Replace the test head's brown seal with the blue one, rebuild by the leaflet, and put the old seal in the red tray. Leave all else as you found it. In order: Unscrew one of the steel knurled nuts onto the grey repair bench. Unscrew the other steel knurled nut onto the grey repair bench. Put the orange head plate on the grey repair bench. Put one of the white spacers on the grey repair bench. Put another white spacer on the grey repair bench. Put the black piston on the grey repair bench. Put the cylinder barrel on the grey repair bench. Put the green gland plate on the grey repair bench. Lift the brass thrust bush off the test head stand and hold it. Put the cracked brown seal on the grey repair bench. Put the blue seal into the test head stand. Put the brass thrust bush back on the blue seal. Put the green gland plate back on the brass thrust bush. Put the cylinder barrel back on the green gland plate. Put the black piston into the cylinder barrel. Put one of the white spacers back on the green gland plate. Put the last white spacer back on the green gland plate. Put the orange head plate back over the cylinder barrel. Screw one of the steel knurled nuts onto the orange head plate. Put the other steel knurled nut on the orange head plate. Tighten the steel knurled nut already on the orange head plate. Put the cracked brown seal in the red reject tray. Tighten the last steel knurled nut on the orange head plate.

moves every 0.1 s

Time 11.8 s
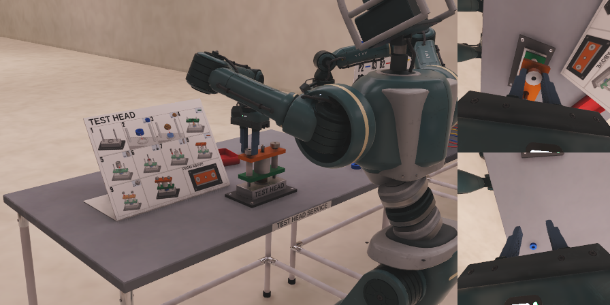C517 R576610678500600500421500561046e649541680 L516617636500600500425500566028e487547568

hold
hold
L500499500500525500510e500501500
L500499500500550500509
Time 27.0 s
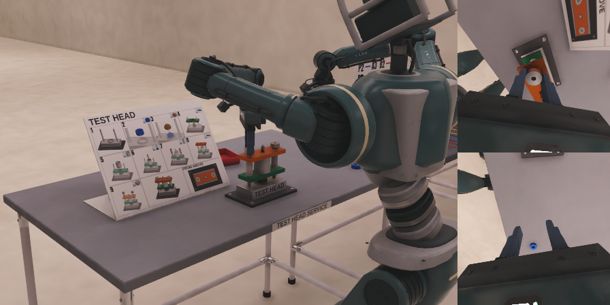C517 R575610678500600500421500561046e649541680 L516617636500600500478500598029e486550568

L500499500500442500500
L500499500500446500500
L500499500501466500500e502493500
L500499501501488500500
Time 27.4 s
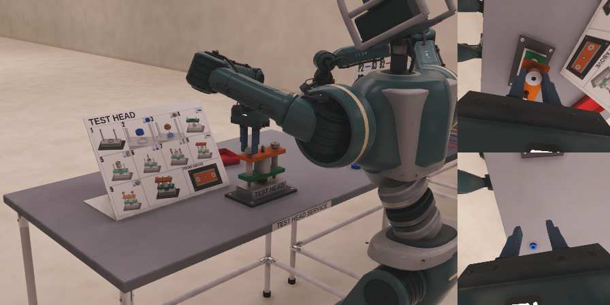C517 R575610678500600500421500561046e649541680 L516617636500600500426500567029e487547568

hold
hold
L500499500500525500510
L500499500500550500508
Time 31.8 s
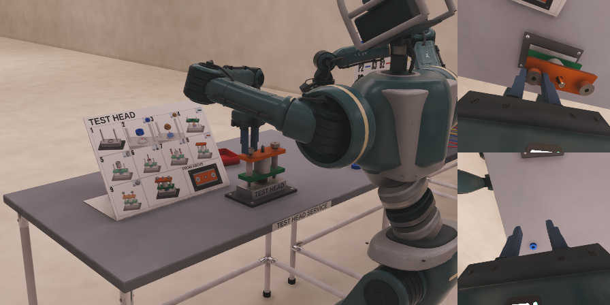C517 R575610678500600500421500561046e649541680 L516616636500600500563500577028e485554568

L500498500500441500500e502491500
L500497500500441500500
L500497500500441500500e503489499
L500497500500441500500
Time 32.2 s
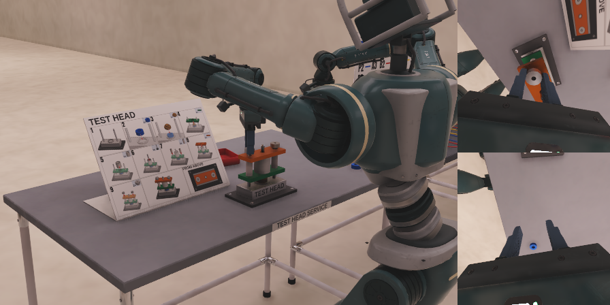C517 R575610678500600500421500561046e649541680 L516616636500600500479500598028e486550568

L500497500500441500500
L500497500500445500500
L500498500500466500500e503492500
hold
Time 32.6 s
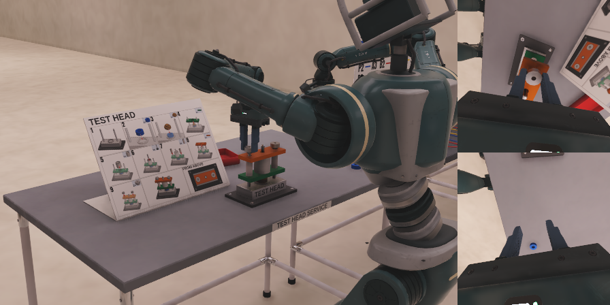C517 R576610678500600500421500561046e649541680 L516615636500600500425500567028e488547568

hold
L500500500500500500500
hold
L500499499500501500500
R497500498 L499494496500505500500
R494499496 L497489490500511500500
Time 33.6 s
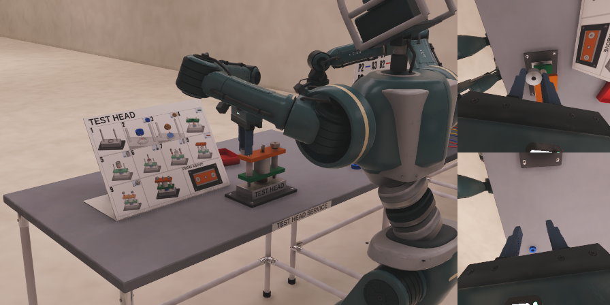C517 R570609675500600500421500561046e643539680 L512614623500600501471499596028e481548555

R481499487 L492512468499550500500e490511472
R480499487 L493512471499551500500e491512472
R479500487 L492513473500551500500e493513473
R480500487 L493514474500551500500e494512473
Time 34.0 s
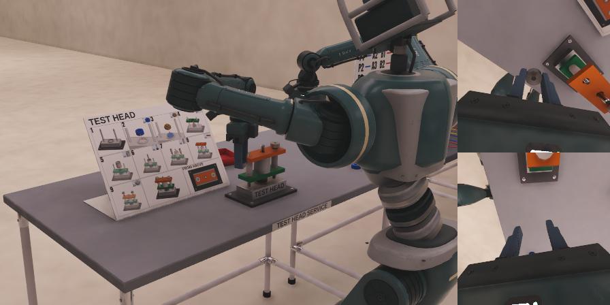C517 R561609669500600500421500561046e633537679 L508620610500600501546500589028e477553542

R480499488 L493515474499551500500e496511476
R480499488 L494516475499550500500
R480500487 L493517476500550500500
R480500487 L493519476500551500500
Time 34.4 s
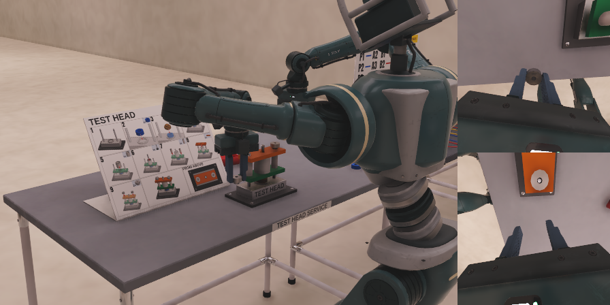C517 R552609664500600500421500561046e623536677 L505627599500600500595500532028e476559531

R480499487 L494522476500551501500e500510475
R480499488 L494525477500551501500e501510477
R481500488 L494530478500550500500e502514480
R482500488 L495535480499548500500e501514483
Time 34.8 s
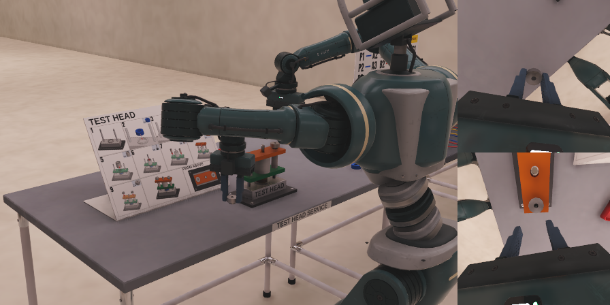C517 R543609658500600500421500561046e614536674 L502638589500600500590500456028e476565521

R484500490 L497533487500536500500e501512494
R487499492 L499528494500523500500
R491500495 L499520498500511500500
R494500497 L500513500
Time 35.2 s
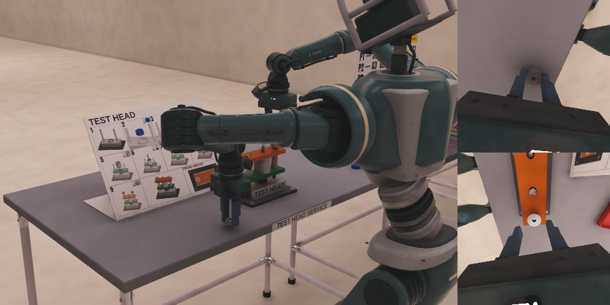C517 R537609655500600500421500561046e608536672 L502650585500600500567500426028e476569519

R497500498 L500506500
hold
hold
R500507501500507500500
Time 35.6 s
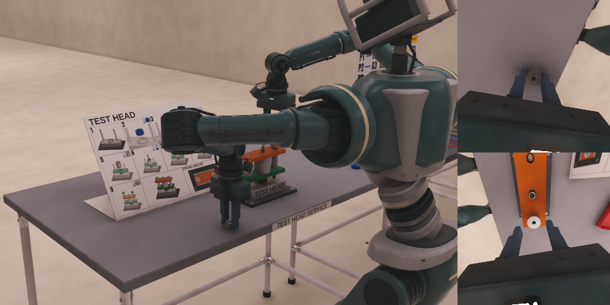C517 R536609654500600500421500561046e607536672 L501652585500600500567500425028e476570520

R500514501500515500497
R500516500500518500500
R500515500500517500500
R501512500500515500500
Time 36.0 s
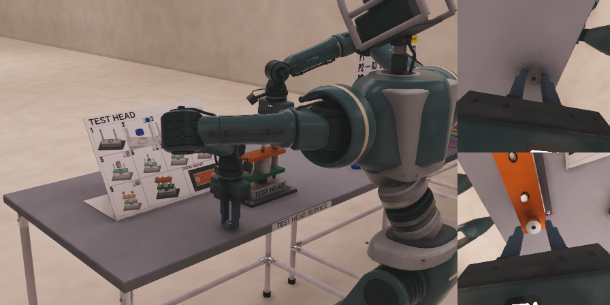C517 R536614654500600500436500577043e606537672 L501652585500600500567500425028e476570520

R500510500500512500460 L500502500500500500516
R500505500500506500460
R499501500500502500465
R500500500
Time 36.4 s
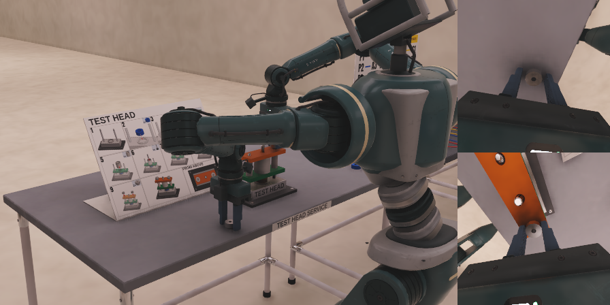C517 R537618654500600500448500585029e605538672 L501653585500600500566500425044e476570520

R500500500500496501500 L500498500
R500500500500475500500 L500492500
R500500500500452500500 L500484500
R500500500500442500500 L499474501
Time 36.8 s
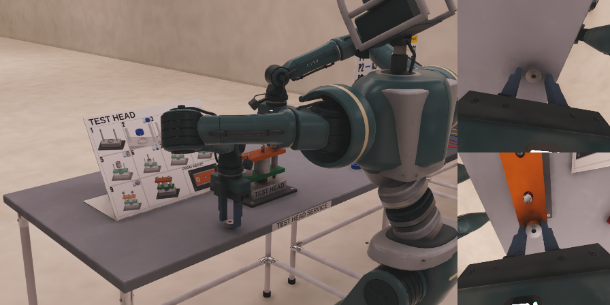C517 R537618654500600500421500561028e605540673 L502649585500600500566500425044e476569519

R500500500500441500500 L497465503
R500500500500441500500e502509505 L494459507
R500500500500441500500 L490457512
R500500500500441500500 L485457516e501481509
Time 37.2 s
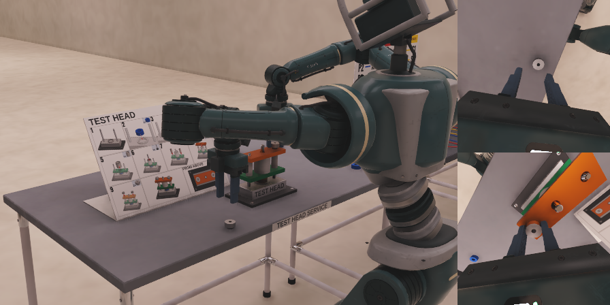C517 R536618654500600500403500475028e606545676 L499632588500600501566500425044e477563517

R500500500500441500500 L483459519e500482511
R500500500500441500500 L481462522e500483516
R500500500500442500500 L480467522
R500500500500442500500 L483475518
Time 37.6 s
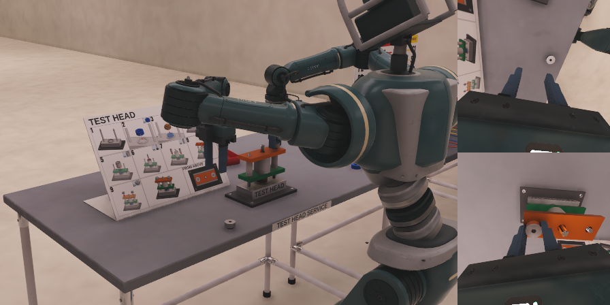C517 R536618654500600500459500409028e607549677 L491615597500600500566500425044e477556523

R500500500500441500500 L488483513
R500500500500441500500e501505502 L493491507
R500500500500441500500
R500500500500441500500
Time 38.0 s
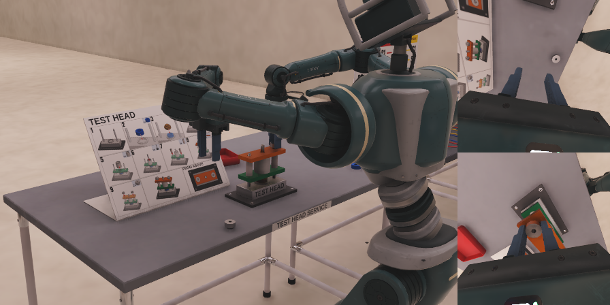C517 R536617654500600500545500411028e607552678 L487610601500600500566500425044e477554526

R500500500500441501500
R500500500500441501500
R500500500500441500500
R500500500500441500500e501503501
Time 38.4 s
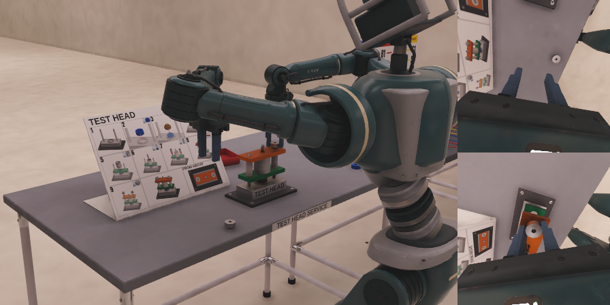C517 R536617654500600500595500469028e607556679 L487610601500600500566500425044e477554526

R500500500500441500500
R500500500500441500500
R500500500500442501500
R500500500500442501500
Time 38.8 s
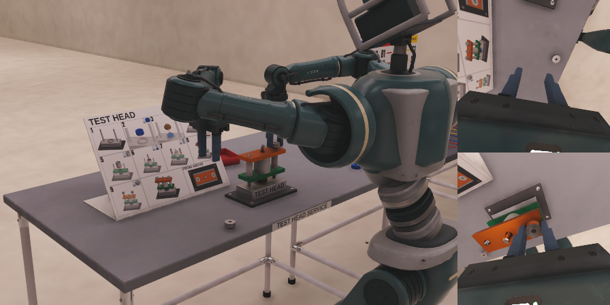C517 R536617654500600500577500564028e607558680 L487610601500600500566500425044e477554526

R500500500500441500500
R500500500500441500500e500501500
R500500500500445500500
R500500500500466500500
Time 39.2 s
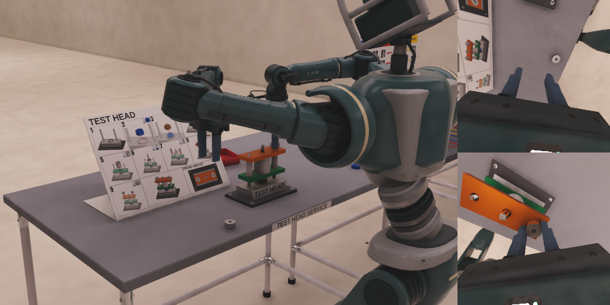C517 R536617654500600500500500600028e607560680 L487610601500600500566500425044e477554526

R500500500500488500500
hold
hold
R500500500500525500510
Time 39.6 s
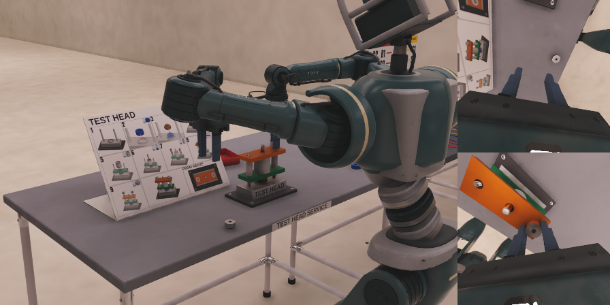C517 R536617654500600500490500599028e607560680 L487610601500600500566500425044e477554526

R500500500500550500509
R500500500500558500500
R500500500500559500500e500494499
R500500500500559500500
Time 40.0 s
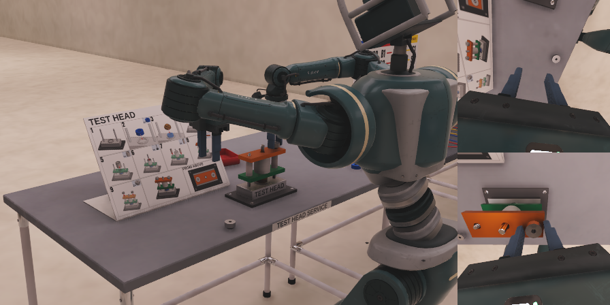C517 R536617655500600500566500575037e607559680 L487610601500600500566500425044e477554526

R500500500500558500500
R500500500499558500500
R499500500499559500500e499492498
R500500500500559500500
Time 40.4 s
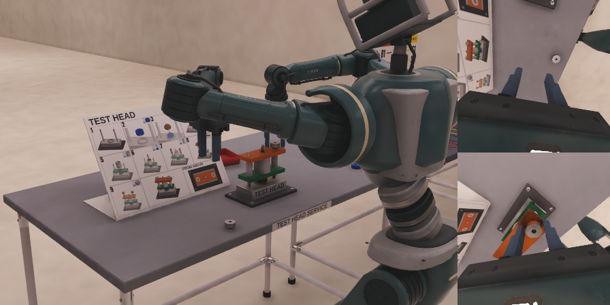C517 R536617655500600500600500496037e607556679 L487610601500600500566500425044e477554526

R500500500500558500500
R500500500500558500500
R500500500500559500500
R500500500500559500500e501491498
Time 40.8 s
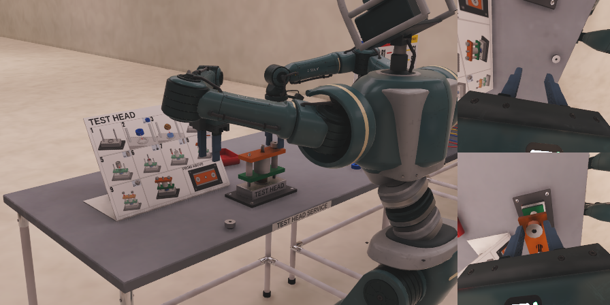C517 R536617655500600500559500419037e607554679 L487610601500600500566500425044e477554526

R500500500500559500500
R500499500500559500500
R500500500500558500500
R500500500500558500500e499489496
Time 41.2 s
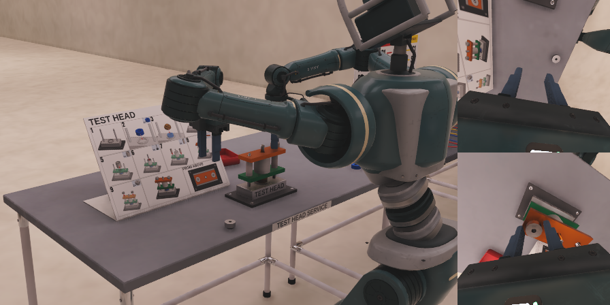C517 R536617655500600500485500401037e607550678 L487610601500600500566500425044e477554526

R500500500500559500500
R500500500500559500500
R500500500500558500500
R500500500500558500500
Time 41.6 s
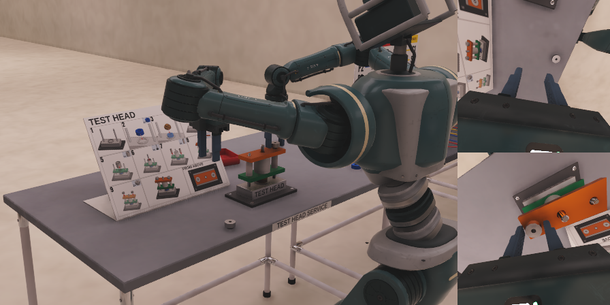C517 R536617655500600500413500450037e606546676 L487610601500600500566500425044e477554526

R500499500500559500500
R500500500499559500500e499487494
R500500500500550500463
R500500500500509500500
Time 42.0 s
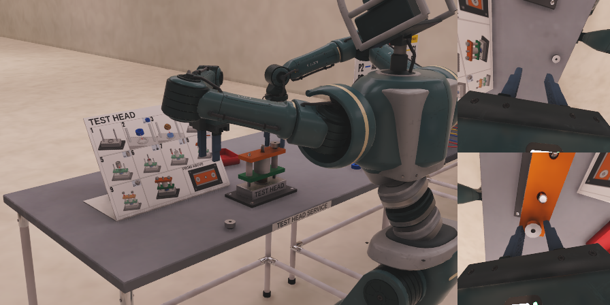C517 R536617655500600500409500542033e606541674 L487610601500600500566500425044e477554526

R500500499500465500500
R499500500500445500500
R499500500500441500500
R500500500500441500500 L500500500
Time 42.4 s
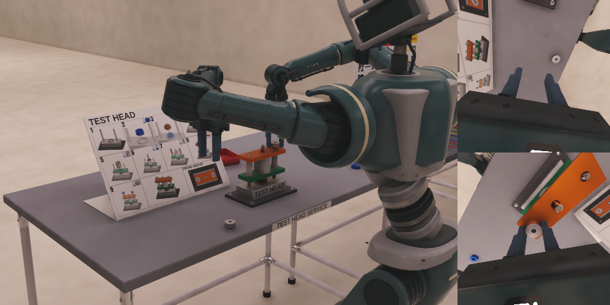C517 R536617654500600500403500475029e606545676 L487610601500600500566500425044e477554526

R500500500500441500500
R500500500500441500500
R500500500500441500500e500506502
R500500500500441500500
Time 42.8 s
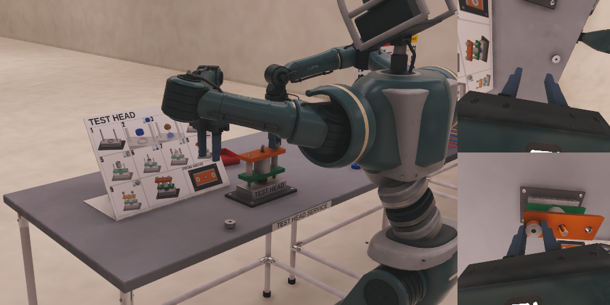C517 R536617654500600500449500414029e607549677 L487610601500600500566500425044e477554526

R500500500500441500500
R500500500500442500500
R500500500500442500500
R500500500500441500500
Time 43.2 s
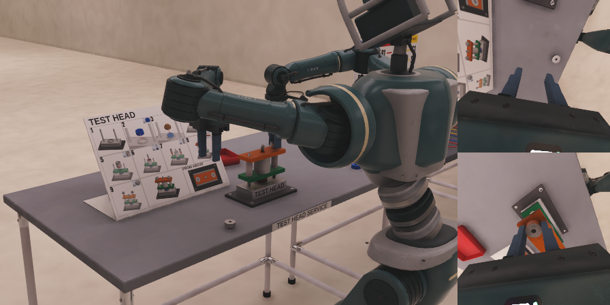C517 R536617654500600500535500406029e607553679 L487610601500600500566500425044e477554526

R500500500500441500500e500504501
R500500500500441500500
R500500500500441500500
R500500500500442500500
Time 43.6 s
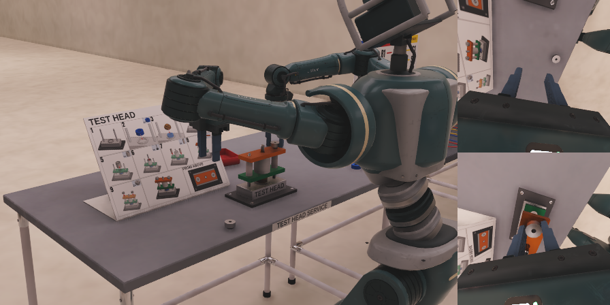C517 R536617654500600500598500480029e607556679 L487610601500600500566500425044e477554526

R500500500500442500500
R500500500500441500500
R500500500500441500500e501503501
R500500500500441500500
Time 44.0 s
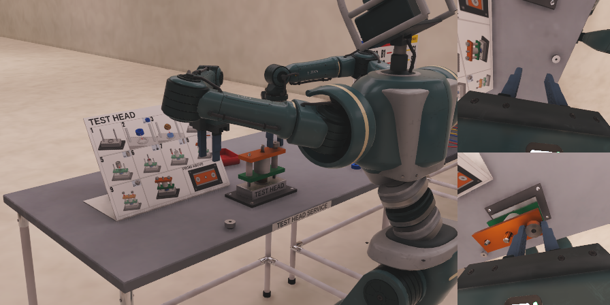C517 R536617654500600500583500555029e607558680 L487610601500600500566500425044e477554526

R500500500500441500500
R499500500500442500500
R499500500500446500500
R499500500500466500500
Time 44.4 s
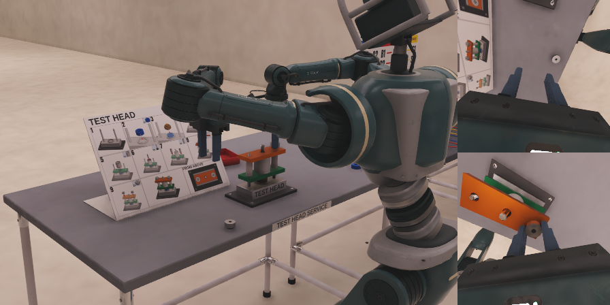C517 R536617654500600500501500600029e607561680 L488610601500600500566500425044e477554526

R500500500500488500500
hold
hold
R499500500500525500510e500494499
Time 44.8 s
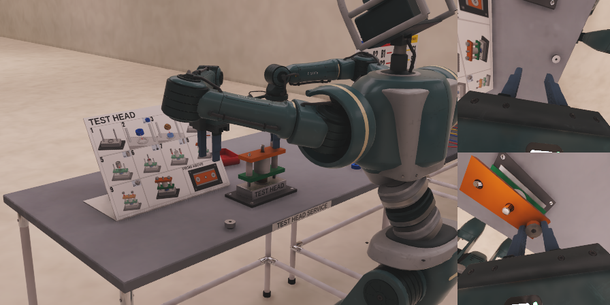C517 R536617654500600500490500600029e607561680 L487610601500600500566500425044e477554526

R499500500500550500508
R500500500500558500500
R500501500500558500500
R500500500500558500500
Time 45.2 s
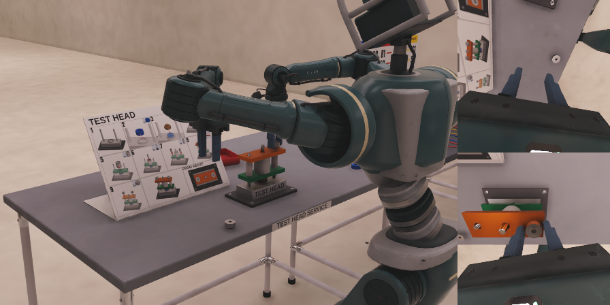C517 R536617655500600500566499575037e607559680 L487610601500600500566500425044e477554526

R500499500500559500500e501493499
R500500500500559501500
R500500500500558500500
R500500500499558500500
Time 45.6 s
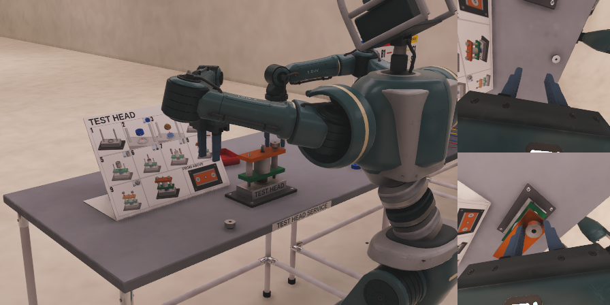C517 R536617654500600500600500507037e607557679 L487610601500600500566500425044e477554526

R500500500500559500500e500491498
R500500500500559500500
R500500500500559500500
R500500500500559500500
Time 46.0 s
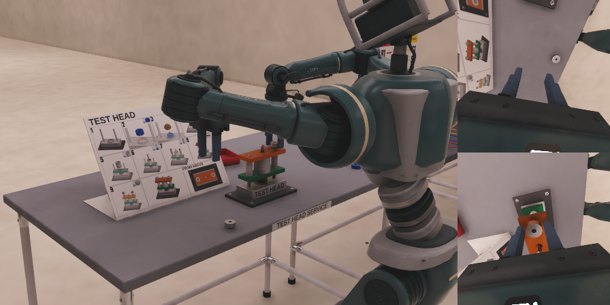C517 R536617655500600500559500419037e607554679 L487610601500600500566500425044e477554526

R500500500500558500500
R500500500500558500500e500490497
R500499500500559500500
R500499500500559500500
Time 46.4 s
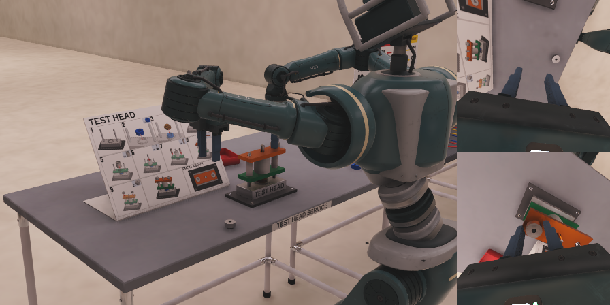C517 R536617655500600500474500403037e607550677 L487610601500600500566500425044e477554526

R500500500500558500500
R500501500500558500500
R500500500500559500500e498488495
R500500500500559500500
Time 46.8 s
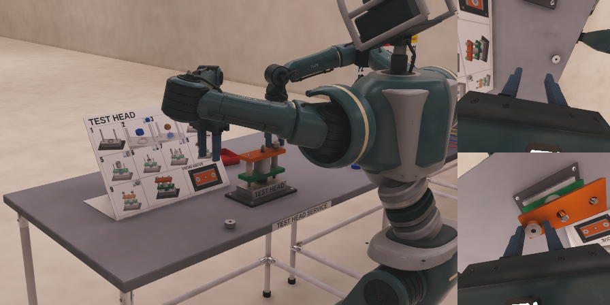C517 R536617655500600500408500460037e606546676 L487610601500600500566500425044e477554526

R500500500500558500500
R500500500500558500500
R500499500500551500463
R500500500500509500500
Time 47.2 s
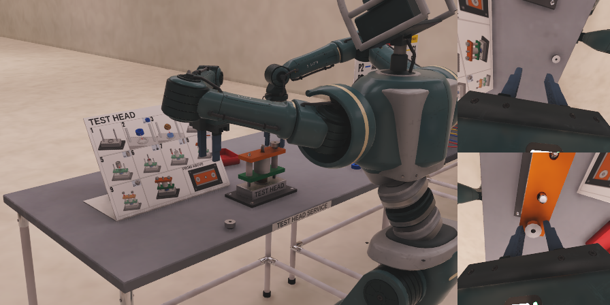C517 R536617655500600500409500542032e606542674 L487610601500600500566500425044e477554526

R500500500500464500500
R499500500500445500500
R500500500500442500500e501508504
R500500500500441500500
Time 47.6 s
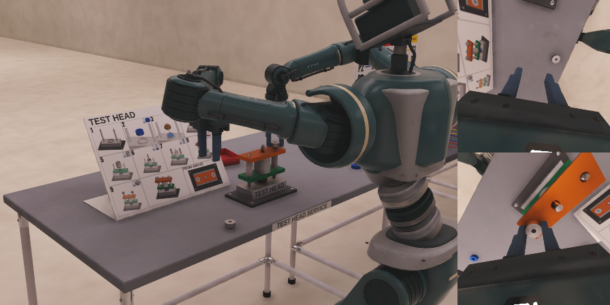C517 R536617654500600500403500475029e606545676 L488610601500600500566500425044e477554526

R500500500500441500500
R499500500500441500500
R499500500500441500500
R500500500500441500500
